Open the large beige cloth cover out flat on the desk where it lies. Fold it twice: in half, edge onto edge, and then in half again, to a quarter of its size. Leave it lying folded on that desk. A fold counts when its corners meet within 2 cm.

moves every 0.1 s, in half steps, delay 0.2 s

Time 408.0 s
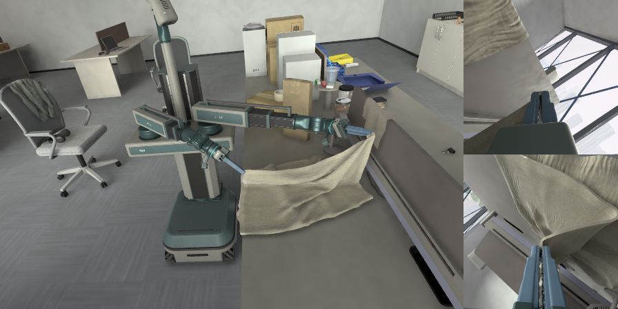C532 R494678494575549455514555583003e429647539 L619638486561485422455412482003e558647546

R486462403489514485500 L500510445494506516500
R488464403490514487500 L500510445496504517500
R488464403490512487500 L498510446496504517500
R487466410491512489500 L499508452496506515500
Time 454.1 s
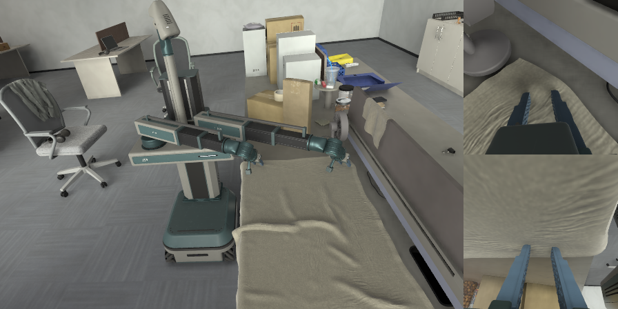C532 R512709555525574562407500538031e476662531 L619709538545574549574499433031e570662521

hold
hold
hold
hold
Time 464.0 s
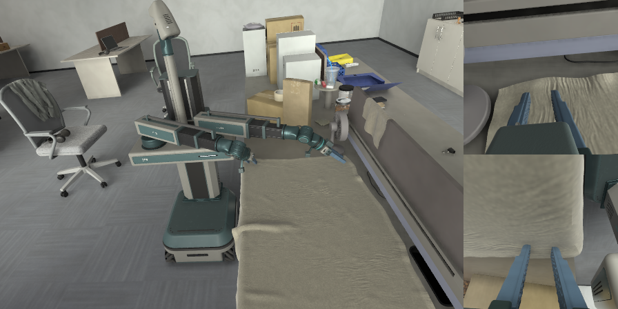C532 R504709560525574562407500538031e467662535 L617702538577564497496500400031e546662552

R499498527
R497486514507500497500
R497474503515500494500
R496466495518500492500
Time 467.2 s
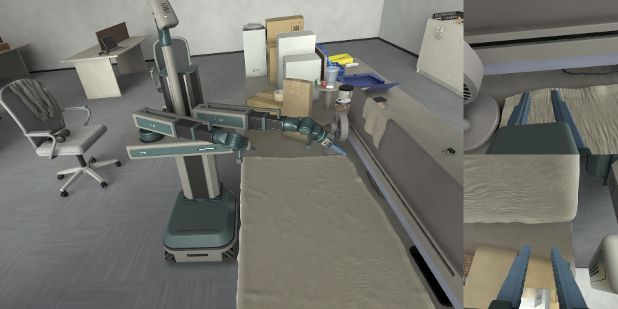C532 R503692565529565570408500538031e465651535 L617692538576565498497500400031e547651551

R492534486478500510500 L499534498496484526500
R491534484476500510500 L498532496496484526500
R491532484476500510500 L499530498498482525500
R492528486478500510500 L499526498498482525500
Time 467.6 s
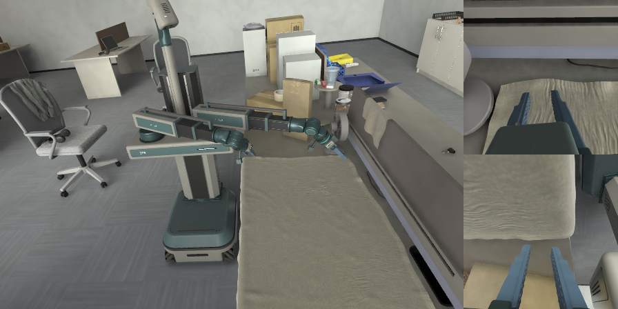C532 R502699562525576560407500538031e466651538 L617699537564577502507497400031e554651548

R493524488480500509500 L500522496499484522500
R493520488481500506500 L499518498500486520500
R495514489485500505500 L499512498500488515500
R496510495489500505500 L499506498500490511500
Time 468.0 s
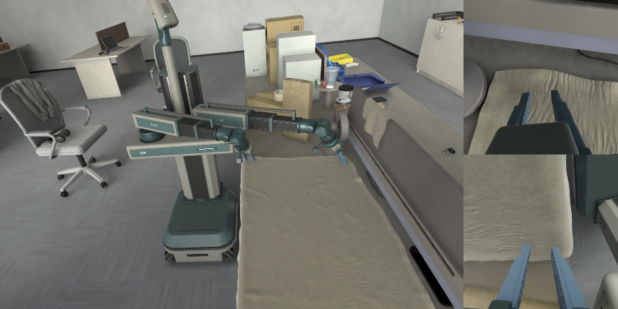C532 R501705559519587546407500538031e468651543 L617706536549587508520498402031e564651543

R497504499
R497500499498500501500 L498498501
hold
hold
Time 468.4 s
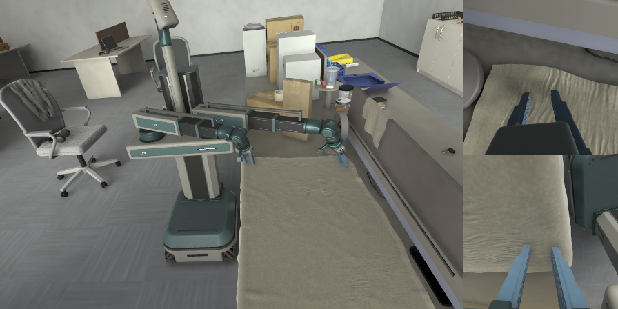C532 R500708557516591539407500538031e468651545 L617708536540591512527500404031e569651541

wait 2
L498502501497500508500
L498508501496500515500
L500504500497500512500
L498498501
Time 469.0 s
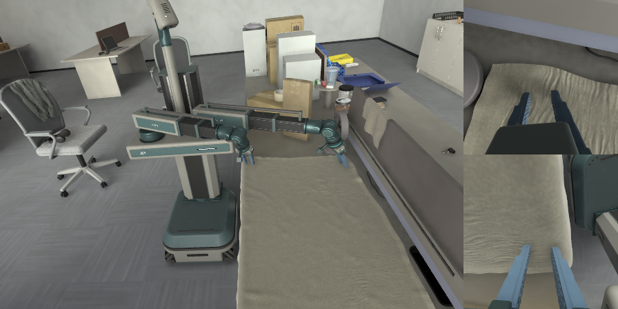C532 R500708557516591539407500538031e468651545 L617709536538592511527500404031e570651541

hold
hold
R500506500493500503500
R500510500485500506500
R501508502488500503500
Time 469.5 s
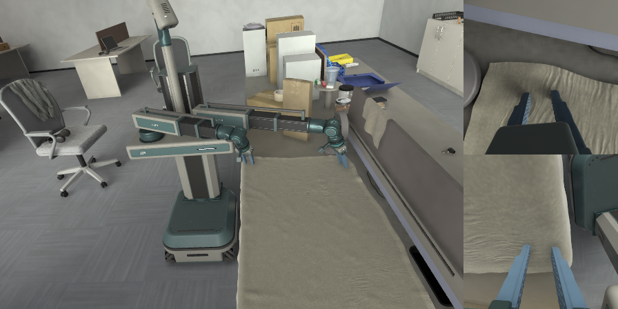C532 R500708557516591539407500538031e469651545 L617710536534594510527500404031e573651541

hold
hold
hold
hold
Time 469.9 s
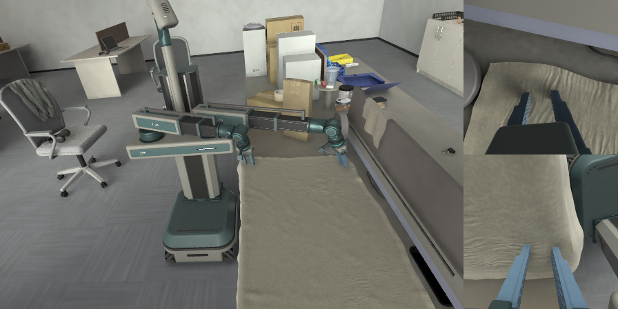C532 R500710557513594532407500538031e470651549 L617709536534594509527500404031e573651541

hold
R498500501498500501500
R498502501496500502500
hold
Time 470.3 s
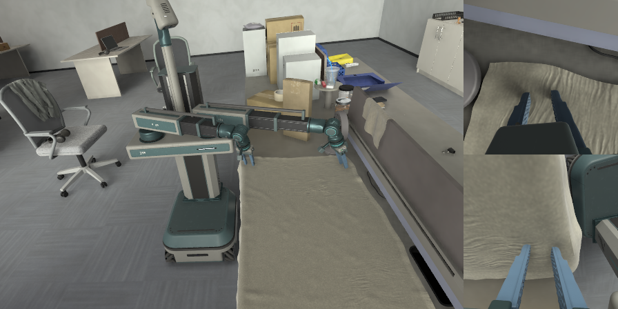C532 R500710557513594532407500538031e470651549 L617710536534594509527500404031e574651542

hold
hold
hold
hold
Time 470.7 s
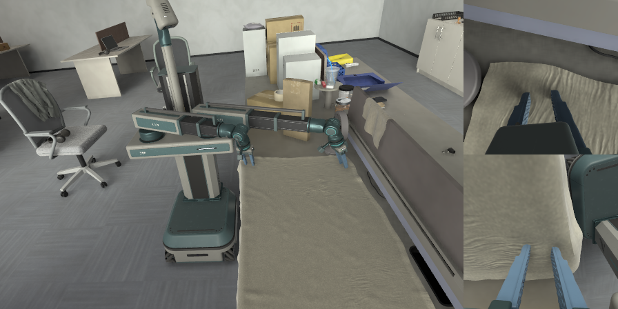C532 R500710557513594531408500538031e470651549 L617709536534594509527500404031e574651542

hold
hold
hold
hold
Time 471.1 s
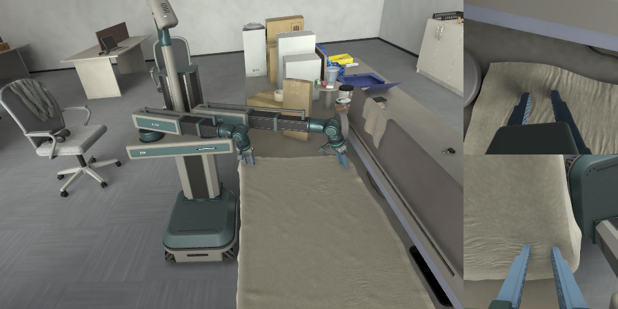C532 R500710557513594531408500538031e470651549 L617709536534594509527500404031e574651542

hold
hold
hold
hold
hold
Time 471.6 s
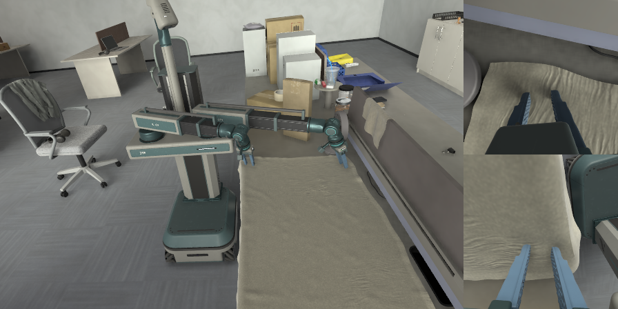C532 R500710557513594531408500538031e470651549 L617709536534594509527500404031e574651542

R505500487 L499500487
R514500472 L498500477
R525500452 L499498463
R532500442 L500498454
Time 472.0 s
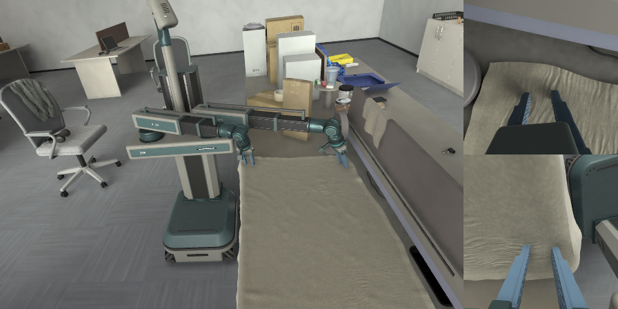C532 R501710557513594531407500538031e471651548 L617709536534594509527500404031e574651541

R534500439 L500498450
R533500440 L498498451
R532502438 L498498451
R532502438 L499498452499500498500
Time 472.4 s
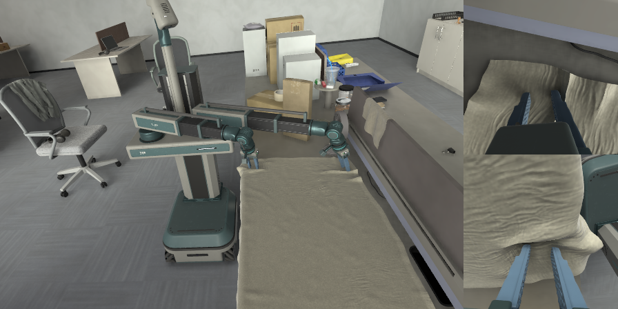C532 R506710547512594531407500538030e477651540 L617709527533594510527500404031e574651534

R532500438 L499498452
R532500438 L501498452
R532502442 L500498454
R529502446 L499498459
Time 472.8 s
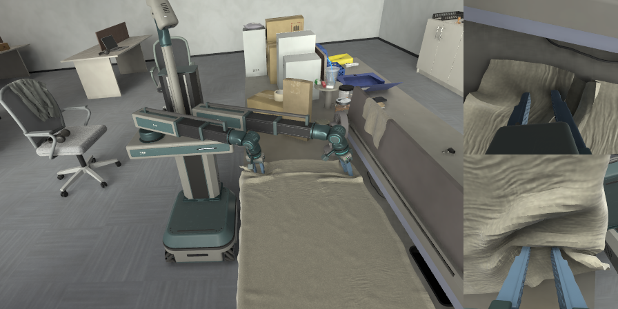C532 R513710535512594532407500538030e484651529 L617709518534594510527500404031e574651525

R524500455 L499500468
R518500466 L498500475
R510500478 L498498486
hold
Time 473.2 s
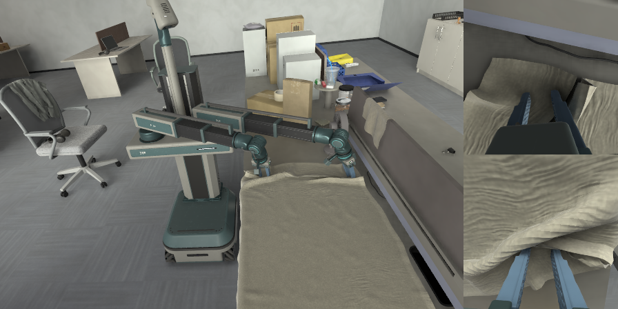C532 R518710526512594531407500538030e490651519 L617709510534594510527500404031e575651517

hold
hold
hold
R501496493 L500494500
R501484493e502482499 L500482500e500482500
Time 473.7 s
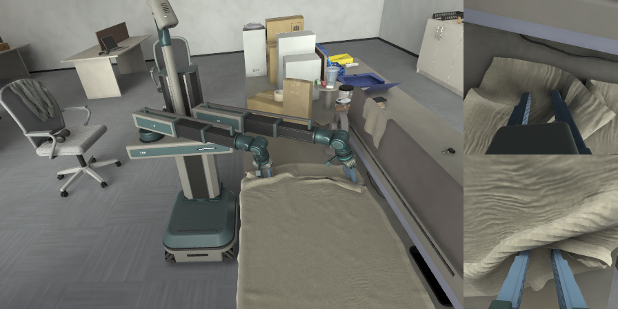C532 R519710523513594532407500538030e491651518 L617709507534594509527500404031e575651516

R500464496e502468499 L500462500e500468500
R498450501e501456497 L496446502e497456499
R496446502e502454499 L496444502e497454499
R498454501e503456501 L498452501e502456499
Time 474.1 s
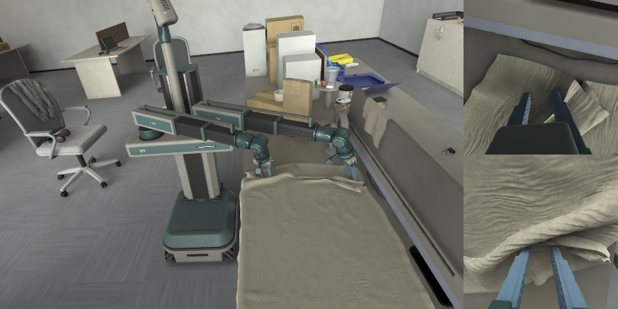C532 R520705522513594531407500538031e491647518 L617705507534594510527500404031e575647516

R498468501e504472500 L499466503e504472500
L499484503
hold
hold
